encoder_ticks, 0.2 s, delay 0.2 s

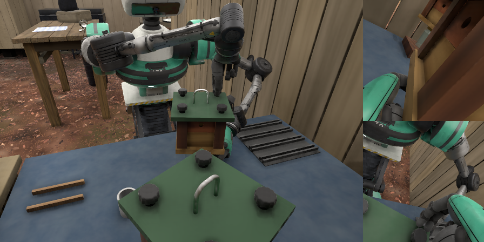R joints 110 -6 -77 51 129 -106 -87, 439 121 257, 0 1 -100, -91 42 0, 31, tips 15 24 124, 23 70 126, 6 70 125, -10 40 66, -22 39 59. L joints 38 65 -58 118 125 -3 11, 474 63 57, -1 -95 -30, -100 1 0, 78, tips 15 2 124, 24 -91 126, 5 -91 126, -10 -43 56, -22 -42 51. Torso joints 196. Base. Camera 994 -167 513, -82 26 -51, 30 95 0
3304,1985,1170,2628,3514,843,1063,31,15,24,124,23,70,126,6,70,125,-10,40,66,-22,39,59,2486,2791,1384,3386,3469,2011,2169,78,15,2,124,24,-91,126,5,-91,126,-10,-43,56,-22,-42,51,196,0,0,2048

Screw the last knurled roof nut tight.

3316,1987,1144,2629,3538,853,1057,21,15,29,124,23,64,126,6,66,126,-10,40,66,-21,39,60,2485,2791,1384,3385,3469,2010,2169,64,18,-33,123,23,-72,126,5,-73,124,-10,-43,56,-21,-42,51,197,0,0,2048
